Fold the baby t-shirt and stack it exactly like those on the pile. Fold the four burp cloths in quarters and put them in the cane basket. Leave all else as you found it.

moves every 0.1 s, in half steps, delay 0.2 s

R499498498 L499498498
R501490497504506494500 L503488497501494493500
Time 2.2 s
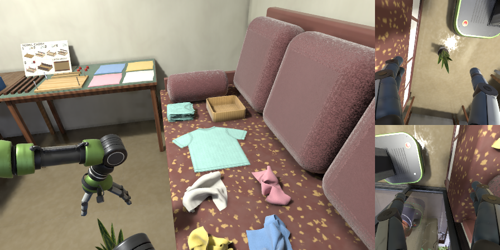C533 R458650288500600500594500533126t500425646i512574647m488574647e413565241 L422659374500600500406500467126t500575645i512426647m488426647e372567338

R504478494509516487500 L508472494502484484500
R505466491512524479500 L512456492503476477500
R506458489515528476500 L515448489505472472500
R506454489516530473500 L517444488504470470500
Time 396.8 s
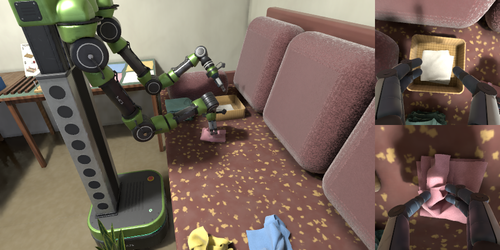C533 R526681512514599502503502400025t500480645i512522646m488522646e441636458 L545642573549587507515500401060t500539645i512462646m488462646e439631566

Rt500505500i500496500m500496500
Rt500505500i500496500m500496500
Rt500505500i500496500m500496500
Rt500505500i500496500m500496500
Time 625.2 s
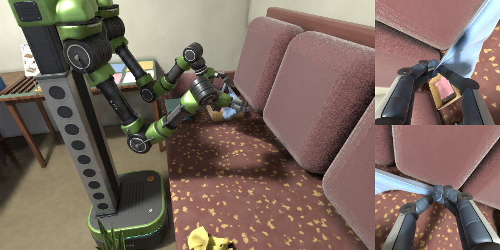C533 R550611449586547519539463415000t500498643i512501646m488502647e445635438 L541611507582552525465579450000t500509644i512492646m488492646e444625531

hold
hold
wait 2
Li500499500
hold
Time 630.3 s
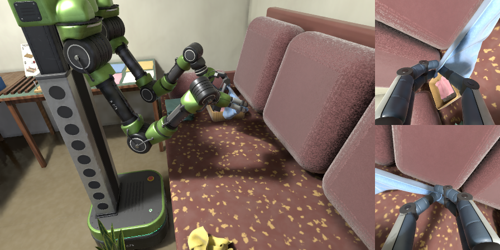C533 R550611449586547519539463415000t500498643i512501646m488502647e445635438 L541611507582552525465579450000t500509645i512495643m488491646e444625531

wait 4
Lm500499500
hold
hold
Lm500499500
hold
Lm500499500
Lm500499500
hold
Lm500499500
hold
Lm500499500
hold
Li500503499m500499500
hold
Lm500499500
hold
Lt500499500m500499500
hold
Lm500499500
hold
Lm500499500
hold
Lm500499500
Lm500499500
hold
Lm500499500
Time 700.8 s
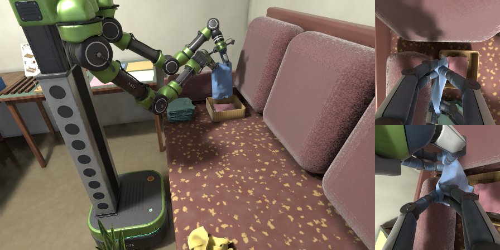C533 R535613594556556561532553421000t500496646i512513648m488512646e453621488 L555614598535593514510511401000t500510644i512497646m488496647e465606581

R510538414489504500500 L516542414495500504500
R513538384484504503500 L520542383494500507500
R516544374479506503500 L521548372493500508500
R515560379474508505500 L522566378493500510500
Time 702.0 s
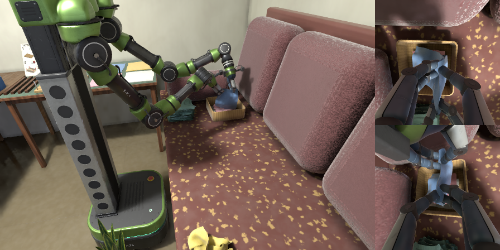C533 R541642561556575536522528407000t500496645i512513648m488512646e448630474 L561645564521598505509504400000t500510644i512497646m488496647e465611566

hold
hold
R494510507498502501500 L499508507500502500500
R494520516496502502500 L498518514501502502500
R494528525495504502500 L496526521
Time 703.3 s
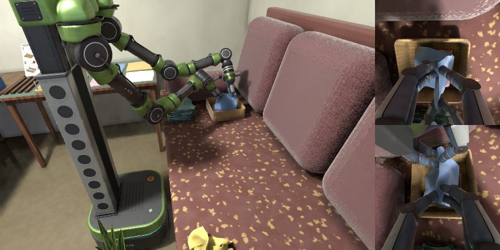C533 R540653569554580527517521404000t500496645i512513648m488513646e449626480 L561655571518598505505504400000t500510644i512497646m488496647e465610569

R496542530495506504500 L498540525503506503500
R496544530496508502500 L498540525504506505500
R496544530496508502500 L498538525504506505500
R498542525496506502500 L498538521
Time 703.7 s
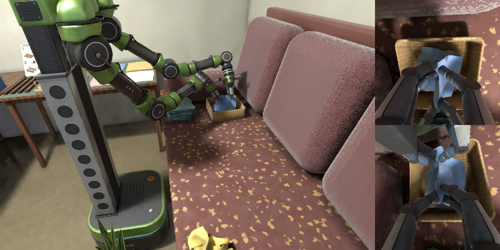C533 R540660574553582523513519403000t500496645i512513648m488513646e451624484 L561662576516598507502506400000t500510644i512497646m488496647e467608571

R496542521497504503500 L498538516503504503500
R498540516499502503500 L499536513503502503500
R499538512501502502500 L499532512503502503500
R499526507501502502500 L496524506
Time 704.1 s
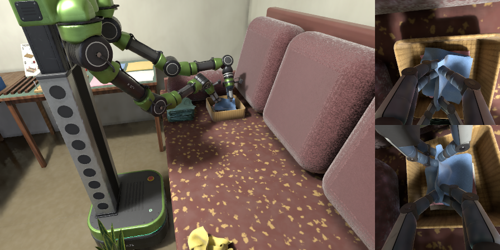C533 R540667578553583519509517402000t500496645i512513648m488513646e452621488 L561668579514599508499508400000t500510644i512497646m488496647e469604572

R497512503t500523486i500476489m500481492
Rt500518490i500481491m500486494
Rt500513494i500486494m500490496
hold
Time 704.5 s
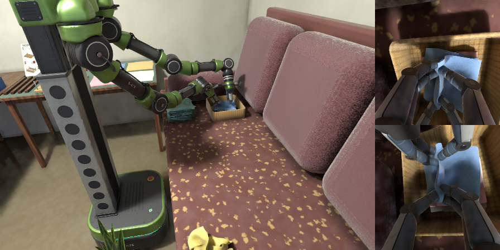C533 R540671580552583519508517402000t500496645i512513648m488513647e453620489 L561672581513599509499509400000t500510644i512497646m488496647e470603573

hold
Rt500510495i500488495m500492497 L499498498t500480489i500515491m500518489
Rt500497498i500498497m500500499 Lt500492496i500502496m500504495
R498498501t500483500i500509498m500508500 L498496501t500507501i500487500m500489499
Rt500479500i500513499m500512500 Lt500513502i500483501m500484500
Rt500481500 L497498499t500515503i500483501m500485500
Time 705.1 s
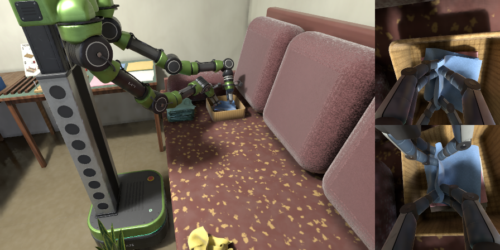C533 R540672580552583519508517402002t500494645i512512647m488514646e453620489 L561672581513599509499509400000t500509643i512495646m488493646e471602573

Rt500491500 Lt500508502i500490501m500491501
Rm500502500 Lt500502500i500497500m500497500
hold
hold
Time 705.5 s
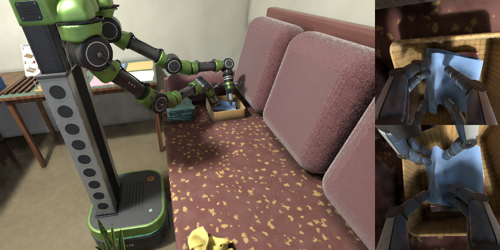C533 R540672580552583519508517402034t500474645i512524647m488524647e453620489 L561672581513599509499509400027t500523646i512479646m488479646e471602573

L497496499
hold
R497496499 L498496501
R498496501
L498496501
L496496502
R498498501
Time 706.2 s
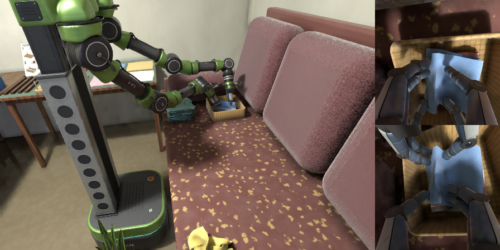C533 R540671581552583519508517402035t500473645i512525647m488525647e453620490 L561672581513599509499509400026t500522645i512479647m488479646e471602573

hold
L497496499
hold
hold
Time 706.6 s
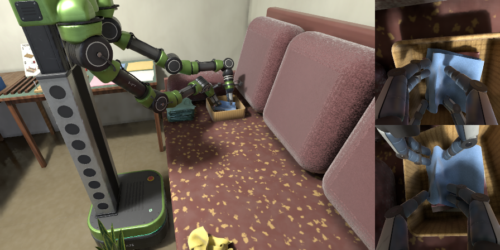C533 R540672581552583519508517402035t500473645i512525647m488525647e453619490 L561672582513599509499509400026t500522645i512479647m488479646e471602573

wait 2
R497490497 L497490497
R497482497 L497484497
R495478498 L497478497
R495474498 L497476497
R494466496 L498466496499500498500
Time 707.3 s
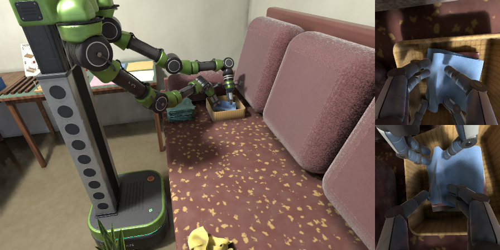C533 R540670581552583519508517402035t500473645i512525647m488525647e453620490 L561671582513599509499509400026t500522645i512479647m488479646e470602573

R495456494501498497500 L497456497498498496500
R494446492503496497500 L498446496
R494442492503496497500 L498442496497496497500
R494440492503496497500 L498440495496496495500
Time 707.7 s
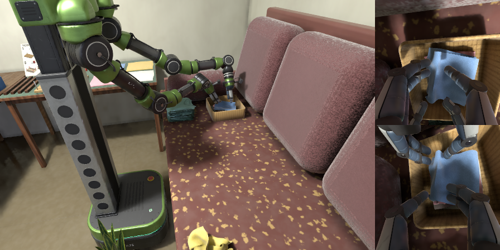C533 R539666581552583519509517402035t500473645i512525647m488525647e452620489 L561667582514599509499509400026t500522645i512479646m488479646e470603573

R494444492503496497500 L496444495
R494460492 L497460497497498497500
R496478495501498497500
R498490496
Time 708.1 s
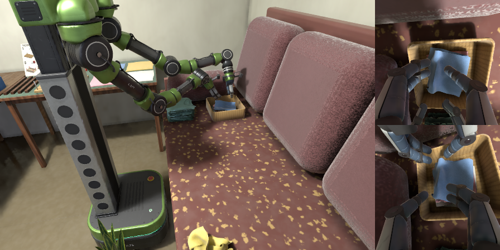C533 R538656580553582522512519402035t500473645i512525647m488525647e451622487 L561657581516598507501507400026t500522645i512479646m488479646e468606573

hold
hold
hold
R496486462498502501500i500501500m500501500
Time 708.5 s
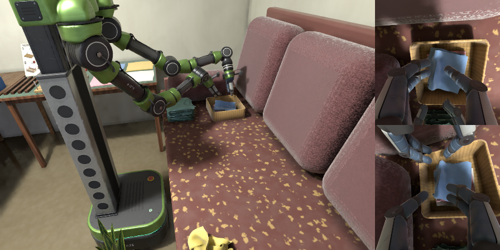C533 R538654579554581523512519403035t500473645i512525647m488525647e451622487 L561655581516598506502506400026t500522645i512479646m488479646e468605573

R496474427
R495466397497504503500
R493464387497506503500
R494462384497506503500
R492464385496506502500
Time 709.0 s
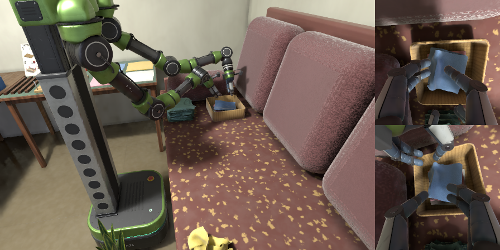C533 R538651571554582521511518402035t500473645i512526647m488526647e449626482 L561655581516598506501506400026t500522645i512479646m488479646e468605573

R494462384496506502500
R493464382495506502500
R494474375495506504500
R495488368494506505500
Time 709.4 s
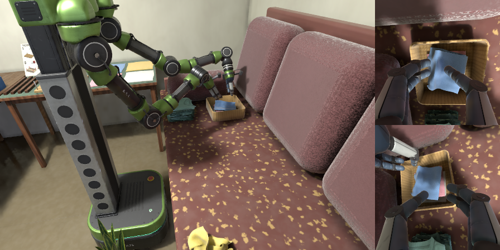C533 R537645552553583519508517402036t500473645i512526647m488526647e445631473 L561655581516598506501506400026t500522645i512479646m488479646e468605573

R495498364494506505500
R496502361491506504500
R496504361491506504500
R496504359491506504500
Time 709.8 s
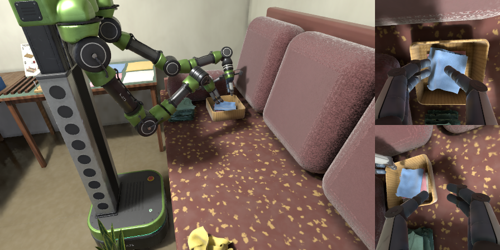C533 R536643529552584514504514401036t500473645i512526647m488526647e440636462 L561655581516598506501506400026t500522645i512479646m488479646e468605573

R496504359493506503500
R496504359493506503500
R496504361493506503500
R496504361491508504500
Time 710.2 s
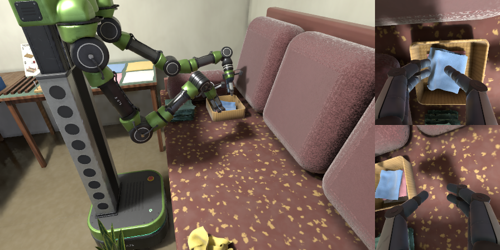C533 R536643506550586509501510400036t500473645i512526647m488526647e436638454 L561655581516598506501506400026t500522645i512479646m488479646e468605573

R496504361491508504500
R495504362491508504500
R495504362491506504500
R495504362493506503500
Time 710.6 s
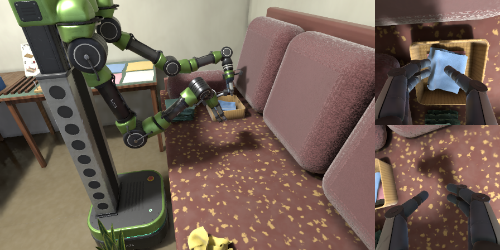C533 R535644484549587504497506400036t500473645i512526647m488526647e433639449 L561655581516598506501506400026t500522645i512479646m488479646e468605573

R496504361493506503500
R496504361493506503500
R496504361491506504500
R496506361491506504500
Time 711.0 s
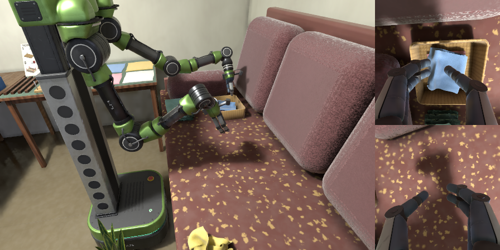C533 R535645464548588499494502400036t500473645i512526647m488526647e432639446 L561655581516598506501506400026t500522645i512479646m488479646e468605573

R496512361492506506500
R496520359493506508500
R496524359493506510500
R496526359493506510500
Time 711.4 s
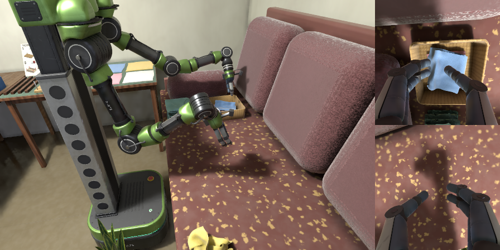C533 R534647439545589494491498400036t500473645i512526647m488526647e434639440 L561655581516598506501506400026t500522645i512479646m488479646e468605573

R494528360493506510500
R496528359493506510500
R494530360493506510500
R496528359493506510500
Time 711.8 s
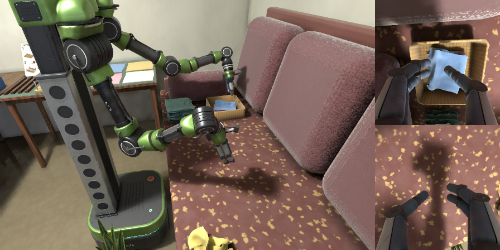C533 R534651419541591490488495401036t500473645i512526647m488526647e437638435 L561655581516598506501506400026t500522645i512479646m488479646e468605573

R496528361493506510500
R496528361493506510500
R495528362493506510500
R494528360493506508500
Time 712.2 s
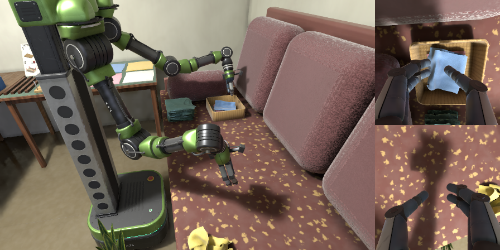C533 R533656393535593486485491402036t500473645i512526647m488526647e443634425 L561655581516598506501506400026t500522645i512479646m488479646e468605573

R494528360493506508500
R494526366493506508500
R496518403
hold
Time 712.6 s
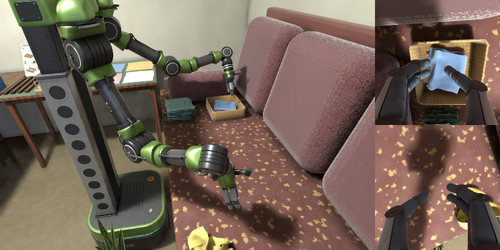C533 R532662370530594482483487402036t500473645i512526647m488526647e449628414 L561655581516598506501506400026t500522645i512479646m488479646e468605573

hold
hold
hold
hold
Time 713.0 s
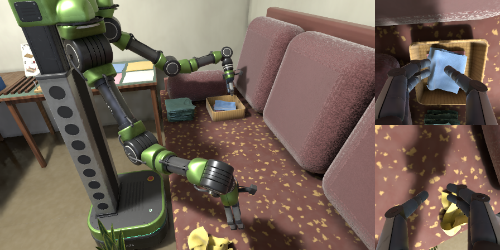C533 R532664361528594480482485403036t500473645i512526647m488526647e450626411 L561655581516598506501506400026t500522645i512479646m488479646e468605573

hold
hold
R497498503
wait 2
R499496503
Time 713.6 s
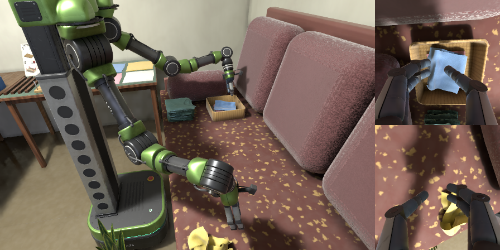C533 R532664361528594480482485403036t500473645i512526647m488526647e450626411 L561655581516598506501506400026t500522645i512479646m488479646e468605573

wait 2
R500500500500516500500t500505500i500494500m500495500
R500502500499530503500
R499504498499542503500i500494500m500495500
R499504498499548503500t500502499i500497499
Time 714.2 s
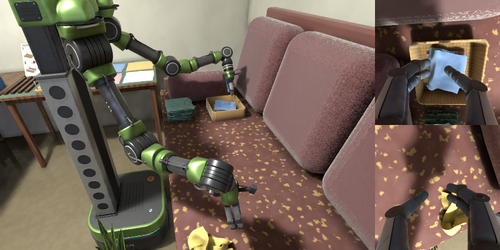C533 R532664361527594479478485404031t500476645i512524647m488524647e450627412 L561655581516598506501506400026t500522645i512479646m488479646e468605573

R501504497498550501500t500508498i500493498m500493498
R501504497498550501500t500502499i500497499m500498499
R501504497498548501500t500506499i500495499m500495499
R501504497499548503500t500497502i500502501m500502501
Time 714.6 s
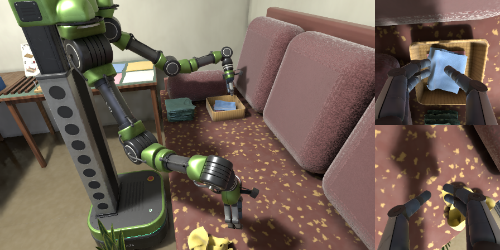C533 R532665360518594472454483413019t500482644i512517646m488518646e449628414 L561655581516598506501506400026t500522645i512479646m488479646e468605573

R501504497499548503500i500503501
R501504497496550502500t500497501
R500504496496550502500
R500504496496550502500
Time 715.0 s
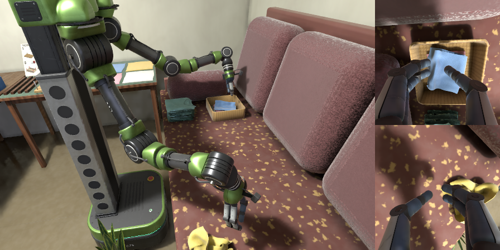C533 R532666359509594468433482428021t500480646i512518646m488518646e449629416 L561655581516598506501506400026t500522645i512479646m488479646e468605573

R502504495498548501500
R502504495498548501500
R499506494498548501500
R498510495497548503500
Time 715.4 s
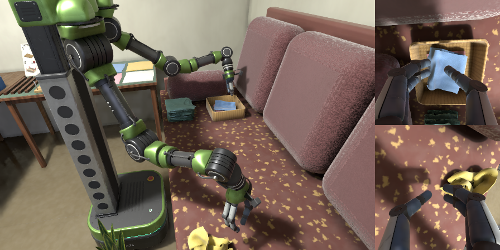C533 R533667358499594466417480447021t500480645i512519646m488519646e450629418 L561655581516598506501506400026t500522645i512479646m488479646e468605573

R495512494497548503500
R495512494497550503500
R492512493498550501500
R493512494498550501500
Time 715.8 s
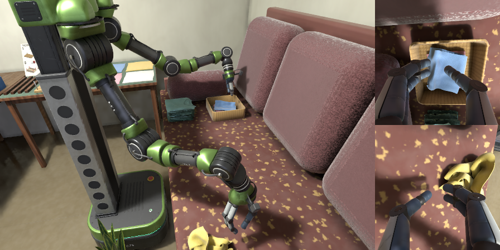C533 R532669357487594467406478475022t500480645i512519646m488519646e452628418 L561655581516598506501506400026t500522645i512479646m488479646e468605573

R494512492498548501500
R494512492496548502500
R494512492496548502500
R494512492497548503500
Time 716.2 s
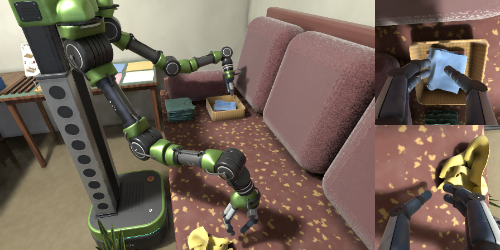C533 R531671356479593471403477499022t500480645i512519646m488519646e454627418 L561655581516598506501506400026t500522645i512479646m488479646e468605573

R494512492499548503500
R494512492498550501500
R492512493498550501500
R491510491499544503500
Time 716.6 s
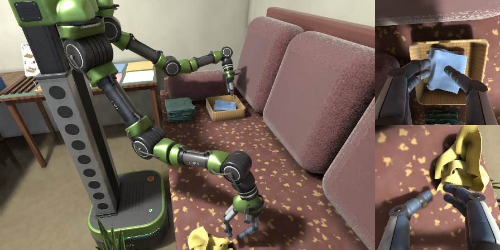C533 R530673354469592478407476528022t500480645i512519646m488519646e458624417 L561655581516598506501506400026t500522645i512479646m488479646e468605573

R492506493499530503500
hold
hold
hold
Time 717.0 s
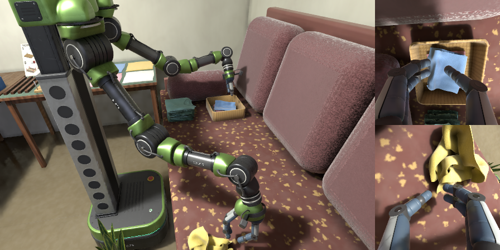C533 R529676353464592485416475549022t500480645i512519646m488519646e461622415 L561655581516598506501506400026t500522645i512479646m488479646e468605573

hold
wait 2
R491512519500496500500
R484526532497490499500
R483536530497488499500
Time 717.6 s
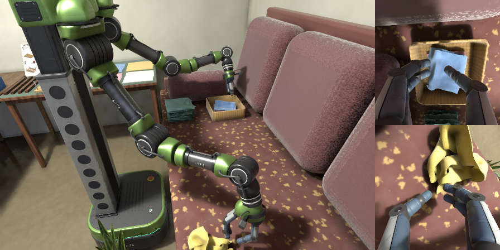C533 R529676353463592485417475550022t500480645i512519646m488519646e461622415 L561655581516598506501506400026t500522645i512479646m488479646e468605573

R485536516
R487526499500496500500
R488516492
R489506485
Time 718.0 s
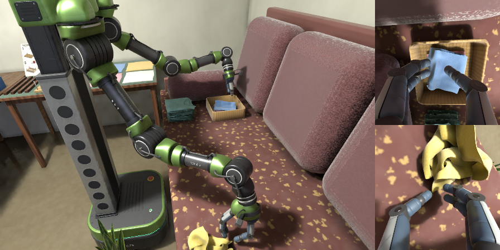C533 R527681357464592482414476545022t500480645i512519646m488519646e457626419 L561655581516598506501506400026t500522645i512479646m488479646e468605573

R489502485
R491502489t500498501
hold
hold
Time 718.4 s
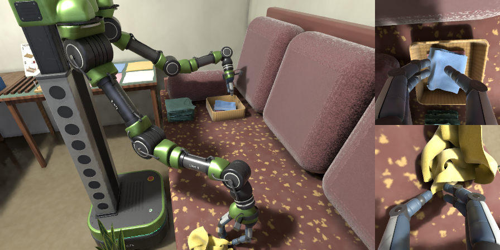C533 R525682355464592483414475545020t500481645i512519646m488519646e456626418 L561655581516598506501506400026t500522645i512479646m488479646e468605573

Rt500497501
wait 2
R497502499489496505500t500496502
R497502499476490511500
R497502499467486515500t500495502
